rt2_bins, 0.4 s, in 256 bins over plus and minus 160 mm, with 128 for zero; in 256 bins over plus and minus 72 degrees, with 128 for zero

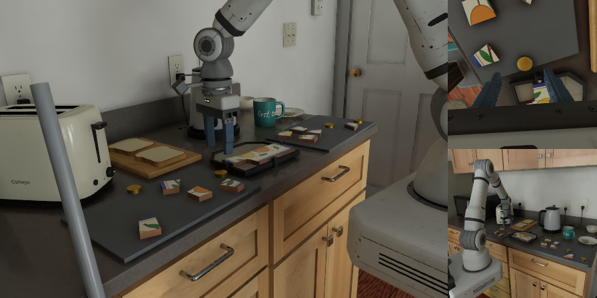R 484 223 87, 0 0 -100, 100 -8 0, 63. Base. Camera -167 722 351, 75 -59 -32, -63 -78 -4

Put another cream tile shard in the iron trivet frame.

0 97 203 128 128 128 121 109 128 128 128
